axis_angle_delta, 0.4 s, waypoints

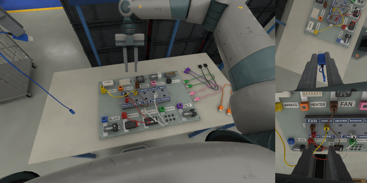R 535 -58 217, -46 8 -88, -17 -98 1, 36. L 467 237 494, 10 -19 -98, -88 -47 0, 19. Base. Head -11 57. Camera 124 -12 645, 53 -10 -84, -19 -98 0

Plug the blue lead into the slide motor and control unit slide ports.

right position: -2.3 12.8 -1.0; rotation: 0.23 0.55 -0.81 3.0; gripper: 4.0
left position: 1.3 -4.1 -0.9; rotation: 0.22 0.19 0.96 25.0; gripper: 0.0
base: 0.0 0.0 0.0
